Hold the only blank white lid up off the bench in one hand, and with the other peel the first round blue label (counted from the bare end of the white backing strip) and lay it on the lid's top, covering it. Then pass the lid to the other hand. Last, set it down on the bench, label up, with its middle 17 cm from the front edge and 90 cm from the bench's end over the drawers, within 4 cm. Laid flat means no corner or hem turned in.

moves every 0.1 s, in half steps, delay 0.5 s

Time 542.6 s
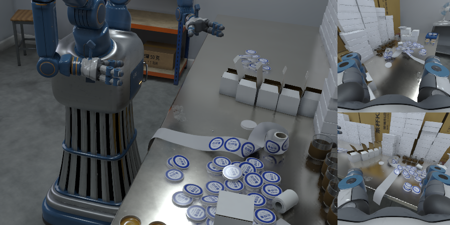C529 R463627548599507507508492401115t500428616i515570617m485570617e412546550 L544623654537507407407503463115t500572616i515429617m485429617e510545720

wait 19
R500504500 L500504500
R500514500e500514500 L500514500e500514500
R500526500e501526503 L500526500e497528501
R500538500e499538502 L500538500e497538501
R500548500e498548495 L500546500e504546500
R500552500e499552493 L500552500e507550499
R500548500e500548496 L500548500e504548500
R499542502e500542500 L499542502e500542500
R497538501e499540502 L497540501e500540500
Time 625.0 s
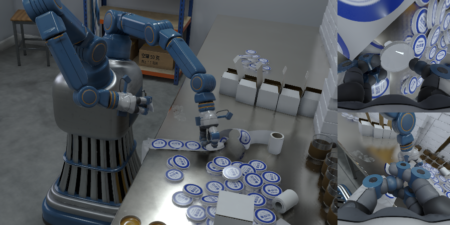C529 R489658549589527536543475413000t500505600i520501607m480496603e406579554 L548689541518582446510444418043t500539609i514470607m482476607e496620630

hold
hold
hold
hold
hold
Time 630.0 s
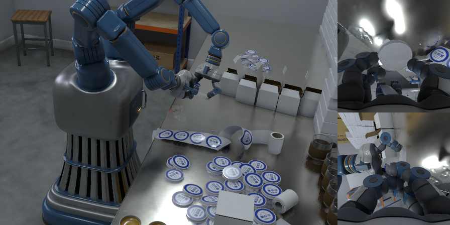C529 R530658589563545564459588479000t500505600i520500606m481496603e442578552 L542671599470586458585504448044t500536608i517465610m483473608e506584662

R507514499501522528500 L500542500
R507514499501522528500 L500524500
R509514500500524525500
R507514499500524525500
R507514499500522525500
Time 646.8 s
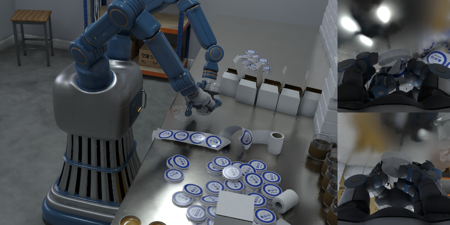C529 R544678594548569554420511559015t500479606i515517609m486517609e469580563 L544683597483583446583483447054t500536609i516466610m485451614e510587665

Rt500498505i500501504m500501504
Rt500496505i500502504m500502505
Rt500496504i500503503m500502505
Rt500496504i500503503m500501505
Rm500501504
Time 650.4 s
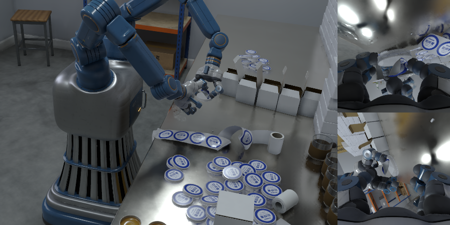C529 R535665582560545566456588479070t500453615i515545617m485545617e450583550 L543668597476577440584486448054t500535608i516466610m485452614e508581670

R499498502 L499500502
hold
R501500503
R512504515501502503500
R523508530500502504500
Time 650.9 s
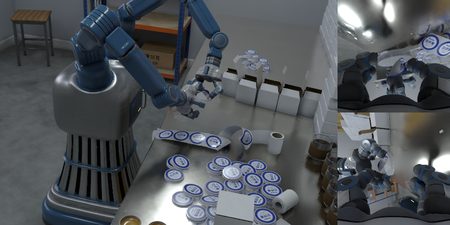C529 R534668582557540572475592468070t500453615i515545617m485545617e451589546 L543668597476577441584486448054t500535608i516466610m485452614e508581670

R527510534500500504500
R524514531
R516518522
R507522513
R501520507
R495518504
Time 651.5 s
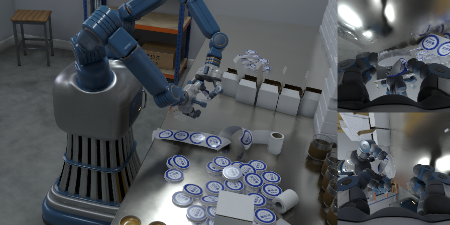C529 R537668585557541571474591469070t500453615i515545617m485545617e453590546 L543668597476577441584486448054t500535608i516466610m485452614e508581670

R492514503
R490510502
R490506502
R488504501
R486502502
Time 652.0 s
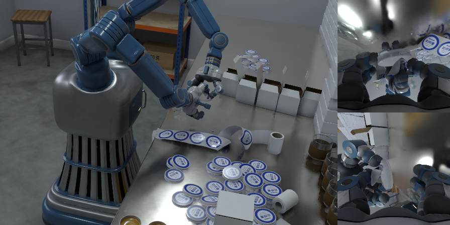C529 R541674590557541571473591469070t500453615i515545617m485545617e457595545 L543668597476577441584486448054t500535608i516466610m485452614e508581670

R485500503
R485498503
R486498502t500501500
R491498500
hold
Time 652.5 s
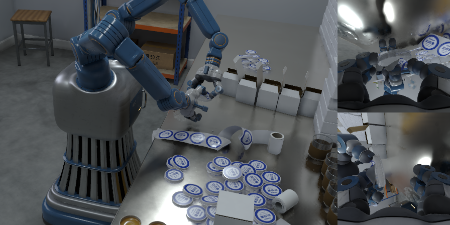C529 R538676591557541571473591469070t500453615i515545617m485545617e456596544 L543668597476577441584486448054t500535608i516465610m485452614e508581670

R499500502
hold
hold
hold
R507500499
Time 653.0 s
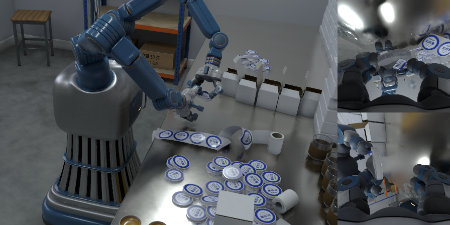C529 R535676591557541571473591469070t500453615i515545617m485545617e454595543 L543668597476577441584486448054t500535608i516465610m485452614e508581670

R515500497
R520500497
R518500496
R511500492
R505500487
R497500485
R490500484
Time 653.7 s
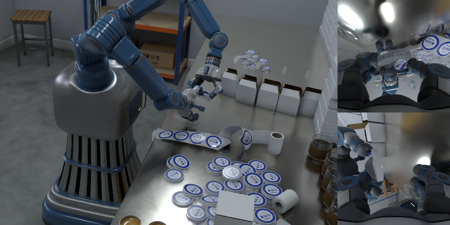C529 R536676591557541571473591469069t500453615i515545617m485545617e455596543 L543668597476577441584486448054t500535608i516465610m485452614e508581670

R486498484
R487498486
R491500491
hold
hold
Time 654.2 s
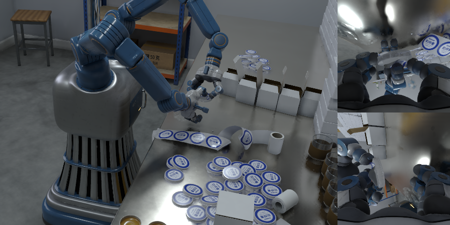C529 R539677589556541571473591469070t500453615i515545617m485545617e457596544 L543668597476577441584486448054t500535608i516465610m485452614e508581670

hold
R503498511
R505498521501500498500
R506500523502500496500
R504502522
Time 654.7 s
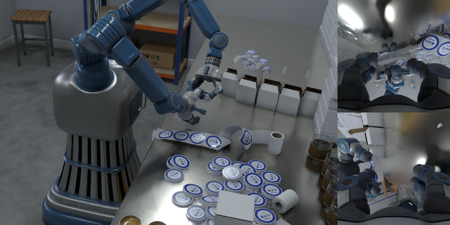C529 R537677585557541571473591469070t500453615i515545617m485545617e455596543 L543668597476577441584486448054t500535608i516465610m485452614e508581670

R501502519
R501500519
R502500517
R501500516
R501500516
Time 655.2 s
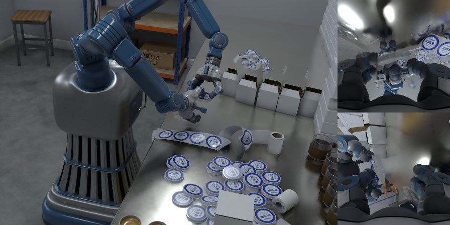C529 R538677589557540572474592469069t500453615i515545617m485545617e456597543 L543668597476577441584486448054t500535608i516465610m485452614e508581670

R502500514
R500500509
Rt500499500
hold
hold
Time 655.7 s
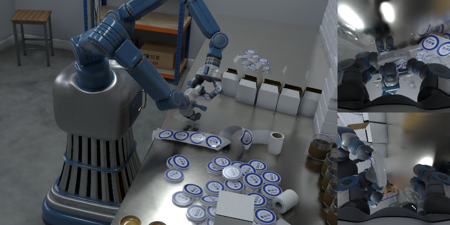C529 R538677594557540572474592470069t500453615i515545617m485545617e457598543 L543668597476577441584486448053t500535608i517465610m485452614e508581670

R501494498t500501500
R503490495t500501500
R503488490
R502488488
R502490483
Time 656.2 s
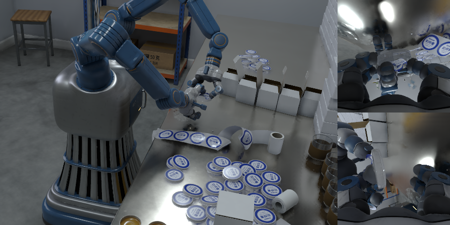C529 R538677595557540572474592470070t500452615i515545617m485545617e457598543 L543668597476577440584486448053t500535608i517465610m485452614e508581670

R502492483
R501494489
hold
hold
hold
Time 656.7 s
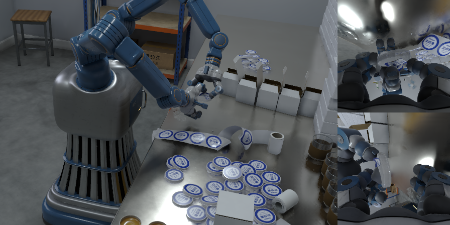C529 R539674592557540572474592469070t500453615i515545617m485545617e456595544 L543668597476577440584486448053t500535608i516465610m485452614e508581670

R492492489497500501500
R485484476495500502500
R476482465496500503500 L499500502502504501500
R468486458496500503500 L500504504502506501500
R460488452 L501510507502512501500
R453490448 L500514513504520502500
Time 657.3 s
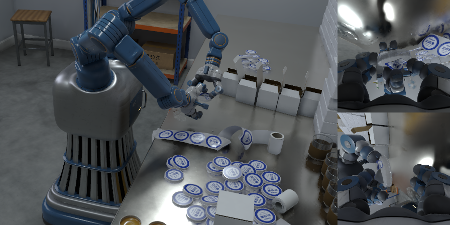C529 R539673591557540572474592469070t500453615i515545617m485545617e456594545 L543668597476577441584486448053t500535608i516465610m485452614e508581670

R450488449 L501520516506528501500
R451486452 L501524519508532502500
R470490471 L502526522507532504500
L501526523507532504500
R500500500 L502526522507534504500
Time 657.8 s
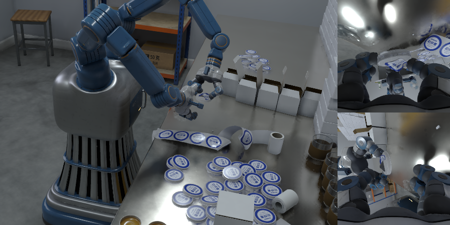C529 R532670581557544570472590466070t500453615i515545617m485545617e450588546 L543669598473577443581487443053t500535608i516465610m485452614e509583669

R500500500 L502526522507534504500
L501526521507534504500
L501524521508534502500
L501524519506534501500
L500526518505532503500
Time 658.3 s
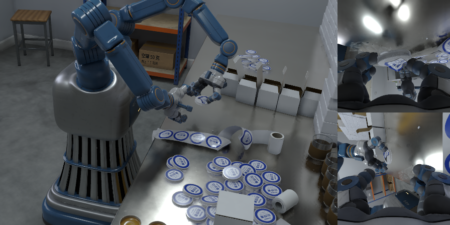C529 R523667572557544570473590466070t500453615i515545617m485545617e444584547 L544675603456579458562493422053t500535608i516465610m485452614e514592665

L500526518505528503500
L501524516505524503500
L499522511504518502500
L499520506502512501500
L501520503
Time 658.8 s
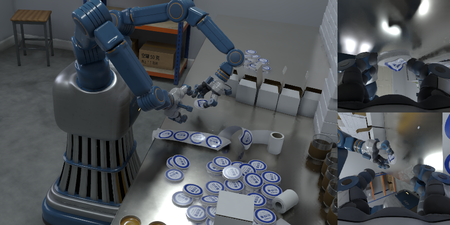C529 R523667571556544570472590466070t500453615i515545617m485545617e444584547 L544683609443580482531500405053t500535608i516465610m485452614e518608658

L500518500
hold
hold
hold
hold
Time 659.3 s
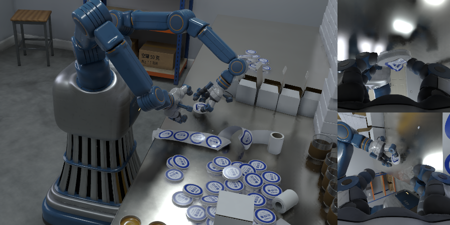C529 R523667571556544570472590466070t500453615i515545617m485545617e444585547 L544689612439579495514504401053t500535608i516465610m485452614e519615656

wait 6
Lt500504502i499497502m500510498
L499500502t500513506i499490506m500505501
L499498502t500519508i499483508m500498504
L498498499t500524507i500482507m500493504
L498498499t500519503i501481504
L497498501t500505501i502484502
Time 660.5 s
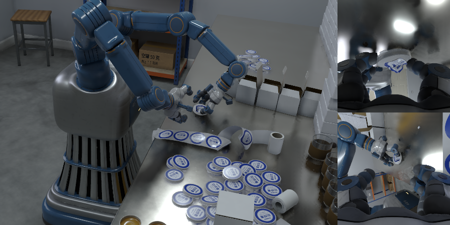C529 R523667572556544570473590466070t500453615i515545617m485545617e444585547 L544691612439579495514504401053t500534608i516465610m485452614e519617655

L497496501500500500500t500497499i503489500
L498490499i503495499m500499500
L500484500t500496500i502506499
L500480500t500498500i501509499
L500480500501496498500i500509499
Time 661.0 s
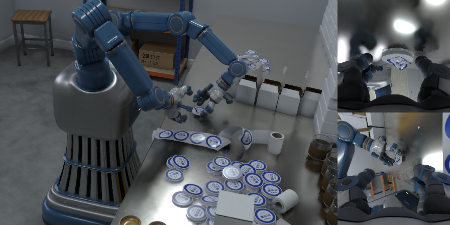C529 R523667571556544570473590466070t500453615i515545617m485545617e444585547 L544690612439579495514504401086t500558616i512447618m485451617e519616655

L500480500503492495500
L500484500506486492500
L498490499507480490500
L498494499509474487500
L500496500510470485500
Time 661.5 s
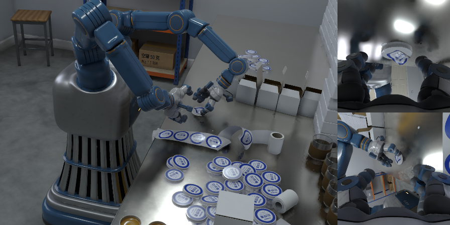C529 R523667572556544570472590466070t500453615i515545617m485545617e444585547 L544687612439579495513504401083t500553616i516444618m485450617e519614656

L498498499511468483500
L500500500513468484500
L501498498513468484500
L500498500511468483500
L498498499511470483500
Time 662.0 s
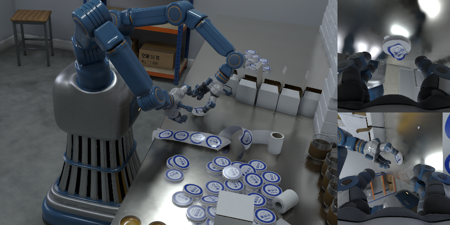C529 R523667571556544570472590466070t500453615i515545617m485545617e444585547 L544684612447584491529509405080t500553616i515449617m485450617e516604657

L498498499511470483500
L499498497513468484500
L498498499513468484500e457480471
L498498499511470483500e446486456
L498498499511470483500e442492452
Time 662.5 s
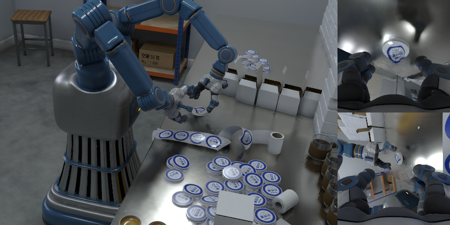C529 R523667571556544570472590466070t500453615i515545617m485545617e444585547 L544684612464592488558512420080t500553616i515449617m485450617e509593656

L499498497513468484500e441500449
L500500500513468484500e436512442
L498502499513470484500e423530428
L498500499513472484500e416550422
L499496497506482489500e443540450
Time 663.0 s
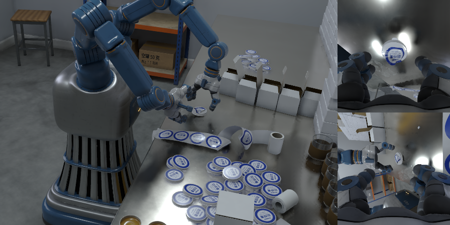C529 R523667572556544570472590466070t500453615i515545617m485545617e444585547 L544683611482598490581509442080t500553616i515449617m485450617e498587649

hold
L501500503500500500500
hold
hold
Lt500503501i500497501m500497501
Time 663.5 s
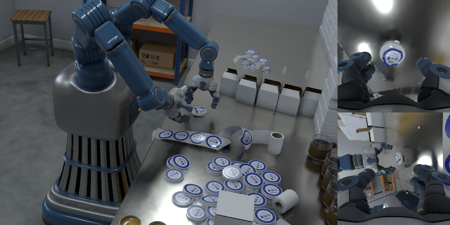C529 R523667571556544570473590466070t500453615i515545617m485545617e444585547 L544684611498600499595502468080t500553616i515449617m485450617e479593631

Lt500509502i500491502m500490502
Lt500514501i500486501m500485501
Lt500515500i500486500m500486500
Li500488499m500488498
Lt500507498
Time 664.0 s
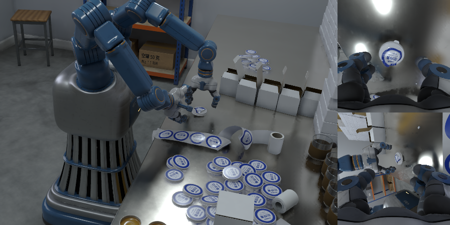C529 R523667571556544570473590466070t500453615i515545617m485545617e444585547 L544683611500600500596500471080t500553616i515449617m485450617e477595629

hold
Lt500502499
Lt500499500i500503500m500503500
L498502499t500492500i500509500m500509500
L498506499500502500500t500488500i500511500m500512500
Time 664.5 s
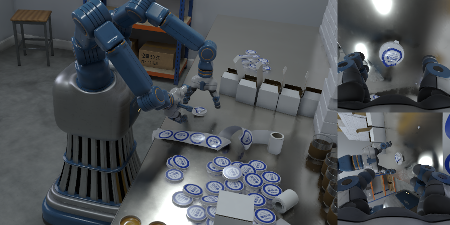C529 R523667572556544570472590466070t500453615i515545617m485545617e444585547 L544683611500600500596500471112t500568617i515434618m485434618e477595629

L498510499500504500500t500489500i500510500m500511500
L498510499500504500500t500490499i500510499m500511499
L498508499500504500500t500490500i500510500m500511500
L498508499500504500500t500490500i500510500m500505500
L498508499500504500500t500496500i500504500m500505500
L498508499500504500500t500496500i500504500m500503500
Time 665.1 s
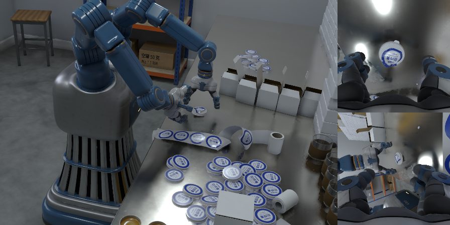C529 R523667572556544570473590466070t500453615i515545617m485545617e444585547 L544684611500600500595500470101t500563617i515439618m485440618e477595629

L498508499500504500500t500500499i500500499m500502500
L496508500500504500500t500495500i500504500m500504500
L496508500500504500500t500500499i499500500m500501500
L498508499500504500500t500495500i500504500m500505500
Lt500499500i500501500m501500500
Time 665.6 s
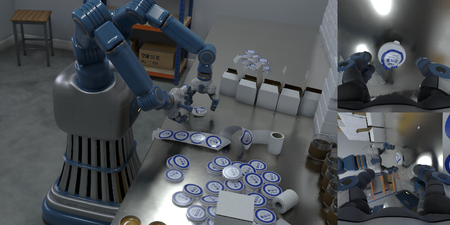C529 R523667572556544570472590466070t500453615i515545617m485545617e444585547 L543687610500600500594500466079t500551616i515450618m485450617e478596629

Lt500500501m500499500
Lt500501500m500499500
hold
L498500499t500498500i500503500m500503500
L498504499i500502500m500502500
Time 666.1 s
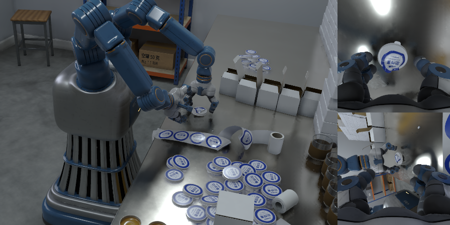C529 R523667571556544570472590466070t500453615i515545617m485545617e444585547 L543689610499600500593500463072t500548616i515453617m485454617e478597628

L500508500t500494500i500505500m500505500
L500508500t500499500i500501500m500501500
L500508500t500495500i500504500m500504500
L499508502t500501500i500501500m500501500
L499508502i500500499m500501500
Lt500501500i500499500m500499500
Lt500501500
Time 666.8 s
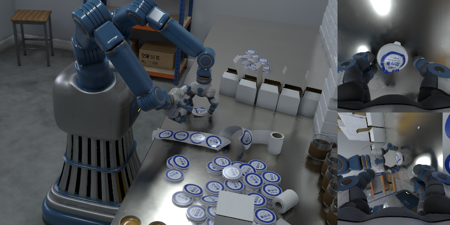C529 R523667571556544570473590466070t500453615i515545617m485545617e444585547 L543690610500600500593500463068t500546616i515455617m485455617e478598628

hold
hold
Lt500495500i500505500m500505500
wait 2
Lt500495500i500505500m500505500
Lt500495500i500505500m500505500
Lt500499500i500502500m500505500
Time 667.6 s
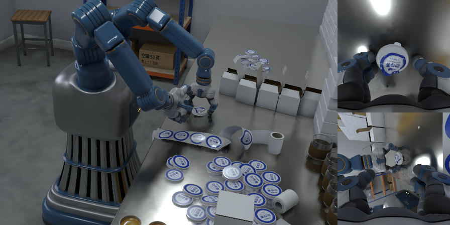C529 R523667572556544570473590466070t500453615i515545617m485545617e444585547 L543691610500600500593500463066t500545616i515456617m485457617e478598628

Lt500497499m500501500
Lt500493498i500504499m500504499
Lt500488497i500508498m500507498
Lm500508498
Lt500488498i500509499m500509499
hold
Li499509499
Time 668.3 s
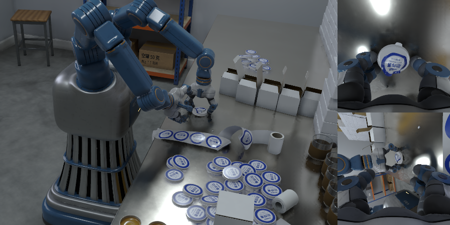C529 R523667572556544570473590466070t500453615i515545617m485545617e444585547 L543691610500600500593500463057t500541616i515461617m485462617e478598628

Lm501509498
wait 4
L499502502
L499496502
L500492500
L499492502
L500494500t500495499i499505499m500505499
L500492500t500496500i500505500m500505500
L500488500t500495499i500505499
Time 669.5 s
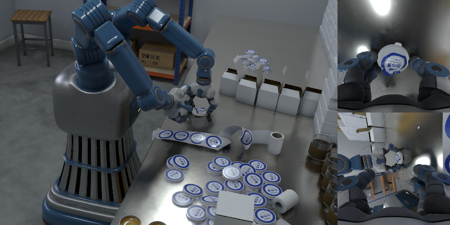C529 R523667572556544570473590466070t500453615i515545617m485545617e444585547 L543691610500600500593500463054t500539616i516462617m484463617e478598628

L499488502t500494498i500506499m500506499
Lt500492498i500507499m500507499
L498498499i500508498m500508498
Lt500491497
Lt500490497i500509497m500509497
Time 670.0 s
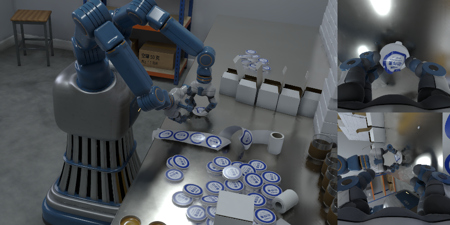C529 R523667572556544570473590466070t500453615i515545617m485545617e444585547 L543688610500600500593500463042t500533615i515467617m485468617e478597629

hold
L500502500
L500504500
L499506502
L499506502
L500506500
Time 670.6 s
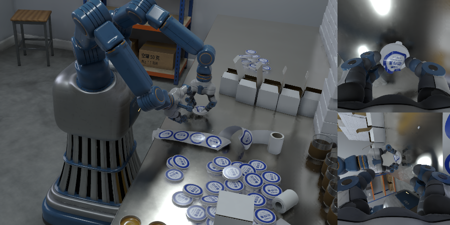C529 R523667572556544570472590466070t500453615i515545617m485545617e444585547 L543688610500600500593500463042t500533615i515468617m484469617e478596629

L500504500
L500502500
hold
hold
Lt500491497i500508498m501508498
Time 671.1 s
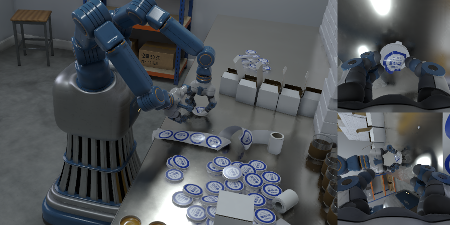C529 R523667572556544570473590466070t500453615i515545617m485545617e444585547 L543689610499600500593500463042t500533616i515468617m484469617e478597629

Lt500496499i500504499m501503499
Lt500502500i500499500m501498500
Lt500504500i500497500m501496500
Lt500505500i500496500m501495500
Lt500505501i500497500m500496500
Lt500504501m500498500
hold
Lt500502500
L500498500
L500494500
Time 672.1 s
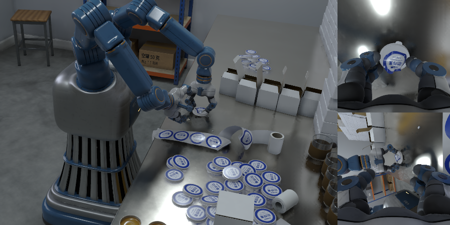C529 R523667572556544570473590466070t500453615i515545617m485545617e444585547 L543690610500600500593500463048t500536615i515465618m485465617e478597628

L500490500t500499500
L500488500500502500500t500498500
L500490500500506500500
L500490500500514500500
L499492502500520500500
L499496502500526500500
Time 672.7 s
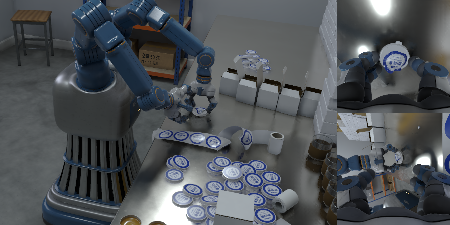C529 R523667571556544570472590466070t500453615i515545617m485545617e444585547 L543689610499600500593500463052t500539616i515464618m485464617e478597629

L500498500500534500500
L500498500500536500500
L500500500500536500500
L500500500500538500500
L500500500500538500500
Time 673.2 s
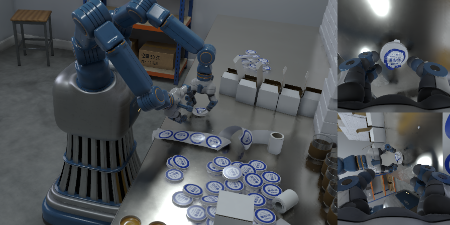C529 R523667572556544570473590466070t500453615i515545617m485545617e444585547 L543686610499600500588500452050t500537616i515464618m485464617e478595630

L500500500501536498500
L500498500500536500500
L499498502500538500500
L501500503500538500500
L500500500500536500500e505498503
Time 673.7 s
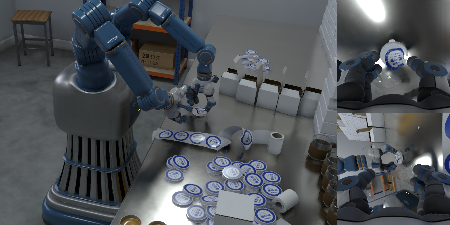C529 R523667572556544570472590466070t500453615i515545617m485545617e444585547 L543686610499600500566500425050t500537616i515464618m485464617e481592632

L500498500500536500500
L500498500500536500500
L500500500500536500500
L500500500500538500500
L500500500500538500500
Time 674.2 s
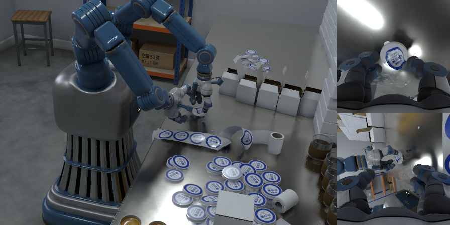C529 R523667572556544570473590466070t500453615i515545617m485545617e444585547 L543687610500600500539500408050t500537616i515464618m485464617e482591634

L500500500500534500500
L502500501500530500500
L500502500500524500500
L500504500500516500500
L500504500500508500500
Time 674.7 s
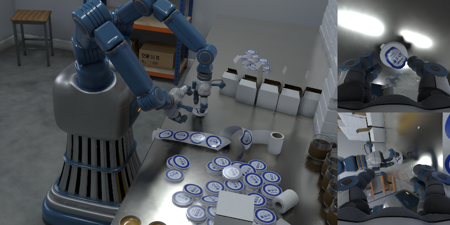C529 R523667571556544570473590466070t500453615i515545617m485545617e444585547 L543686610500600500501500400050t500537616i515464618m485464617e485589636

hold
hold
hold
L497504501
L497506501
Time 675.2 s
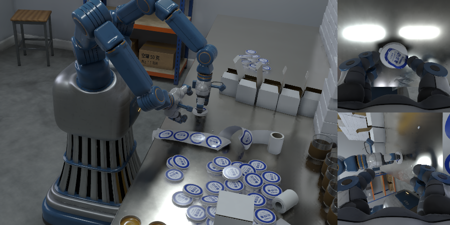C529 R523667572556544570473590466070t500453615i515545617m485545617e444585547 L543687610500600500479500402050t500537616i515464618m485464617e486589638

L500508500
L500508500
L500508500
L499506502
L499504502
hold
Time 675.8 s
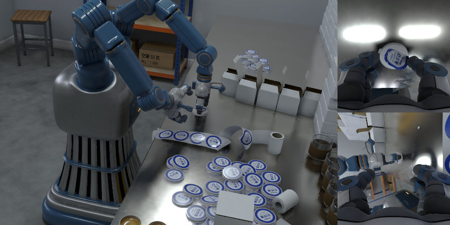C529 R523667571556544570473590466070t500453615i515545617m485545617e444585547 L543688610500600500478500403050t500537616i515464618m485464617e487590637

L500502500500500500500
hold
L499502502t500497500i500503500m500503500
Lt500495500i500505500m500505500
Lm500502500
